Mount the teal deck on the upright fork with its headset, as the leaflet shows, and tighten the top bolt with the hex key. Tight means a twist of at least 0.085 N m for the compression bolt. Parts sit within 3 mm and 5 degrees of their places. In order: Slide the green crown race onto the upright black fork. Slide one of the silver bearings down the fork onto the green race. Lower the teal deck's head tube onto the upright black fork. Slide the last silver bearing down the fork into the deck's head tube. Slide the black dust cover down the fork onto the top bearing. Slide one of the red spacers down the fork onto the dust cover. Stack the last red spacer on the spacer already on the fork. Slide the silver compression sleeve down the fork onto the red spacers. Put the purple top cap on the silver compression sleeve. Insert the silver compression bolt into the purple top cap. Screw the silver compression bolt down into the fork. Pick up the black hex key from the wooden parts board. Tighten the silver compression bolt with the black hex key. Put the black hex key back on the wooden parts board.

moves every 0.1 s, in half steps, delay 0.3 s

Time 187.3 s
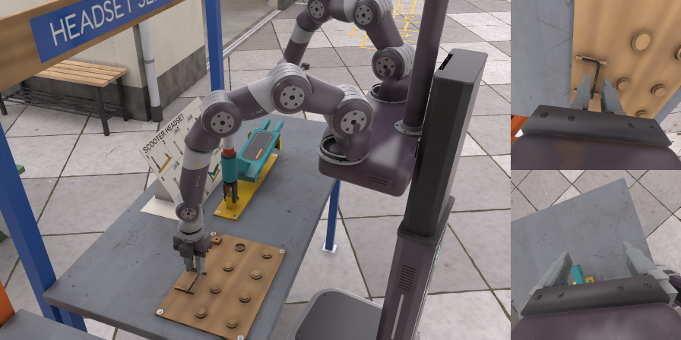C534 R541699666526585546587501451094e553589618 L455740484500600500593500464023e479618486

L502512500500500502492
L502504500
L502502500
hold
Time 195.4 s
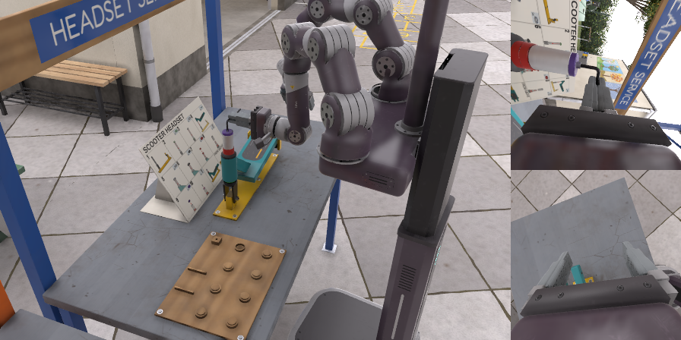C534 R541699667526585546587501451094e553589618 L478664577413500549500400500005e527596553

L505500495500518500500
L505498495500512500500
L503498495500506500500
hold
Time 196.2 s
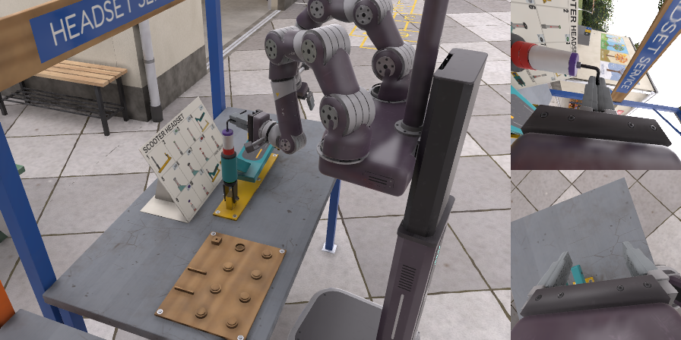C534 R541699667526585546587501451094e553589618 L480664576423500564500400499005e519597548

Re500502498 L507498493500524500500e467498446
L505500493500522500500
L505500493500518500500
L505500495498512500500
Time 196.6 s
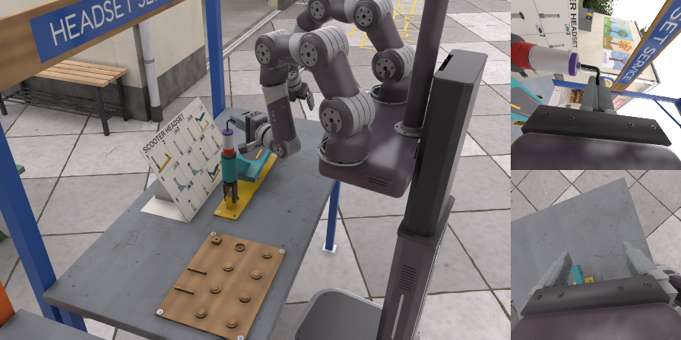C534 R541699667526585546587501451094e554590618 L481664575436500577500400500005e511597538

hold
hold
hold
L503500495500512500500
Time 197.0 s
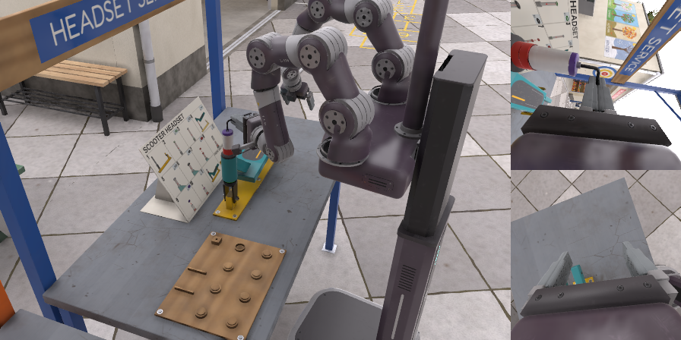C534 R541699667526585546587501451094e554590618 L481664575443500582500400500005e507596533

L507500493500524500500
L507500491500528500500
L506500489500524500500
L507500491498522500500
L506500489498520500500
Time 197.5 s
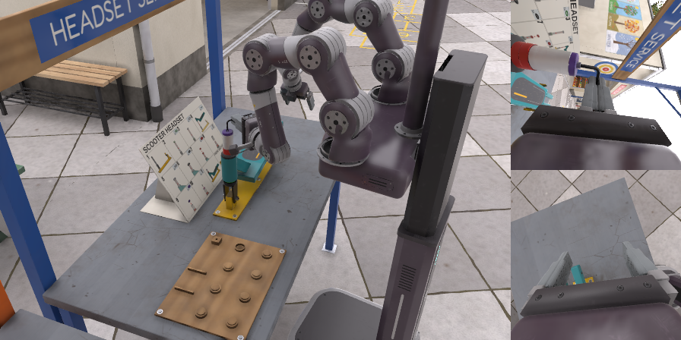C534 R541699667526585546587501451094e554590618 L482664575452500588500400500005e502596527

hold
hold
hold
L501500496500496500500
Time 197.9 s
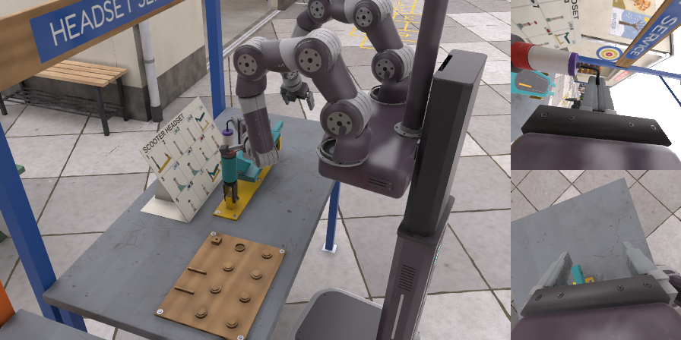C534 R541699667526585546587500451094e554590618 L483664574466500594500400500005e498596520

L500498498500490500500
L500498498
L500498498500496500500
hold
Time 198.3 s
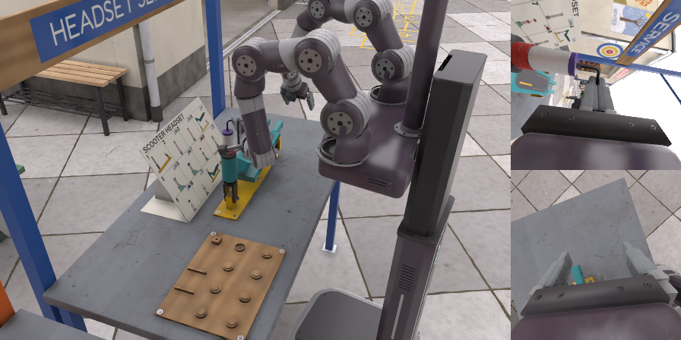C534 R541699667526585546587501451094e554590618 L483664574464500593500400500005e499596522

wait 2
L500496498
L500492498
L500490498
L502486498
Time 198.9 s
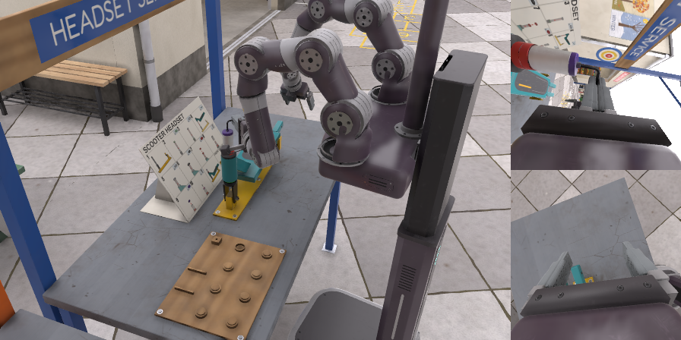C534 R541699667526585546587501451094e554590618 L483664574461500592500400500005e499596522

L502484498
L502488498
L500490498
hold
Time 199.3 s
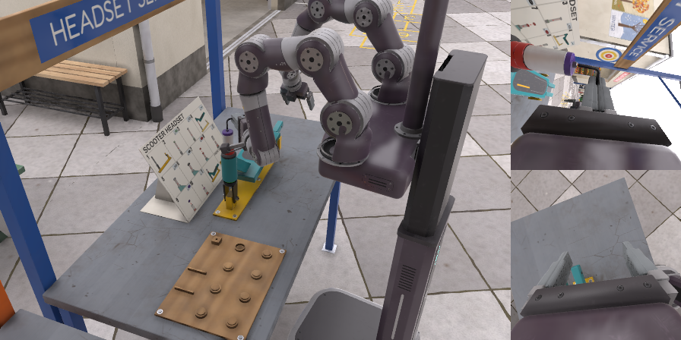C534 R541699667526585546587501451094e554590618 L482662574461500592500400500005e500594522

hold
hold
hold
hold
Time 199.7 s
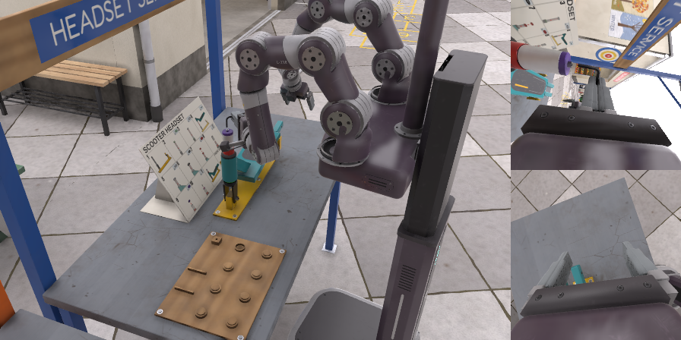C534 R541699667526585546587501451094e554590618 L482661574461500592500400500005e500593522

L504498499
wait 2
L502500500
hold
L501496496
L498488484
L491482467
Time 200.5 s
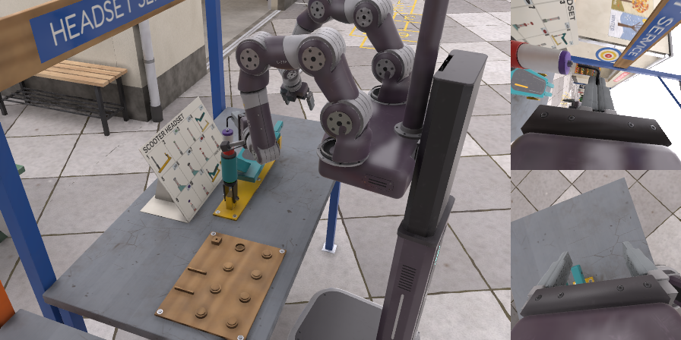C534 R541699667526585546587501451094e554590618 L483661574461500592500400500005e501593522

L481486444
L472494425499498496500
L470510424498490476500
L473526431497482454500
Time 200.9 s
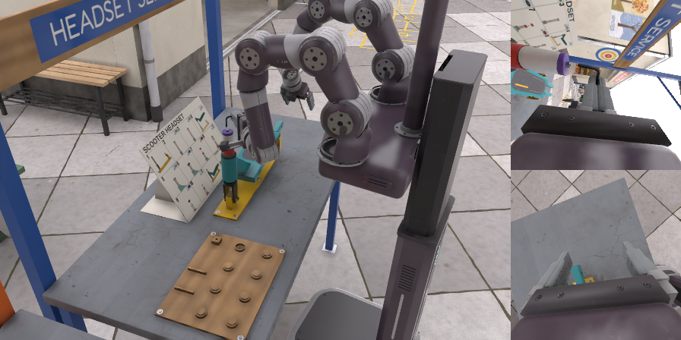C534 R541699667526585546587501451094e554590618 L481659570461500592500400500005e499590515

L474540439496470438500
L477550441497462428500
L477556441499454427500
L476556439501450429500
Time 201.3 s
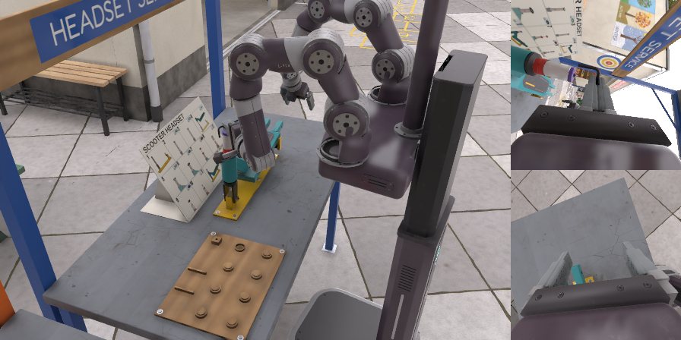C534 R541699666526585546587501451094e554590618 L475662555454510588478402500005e497587503

L476554437506444432500
L478554437508440436500
L480554438509436442500
L480552438510432444500
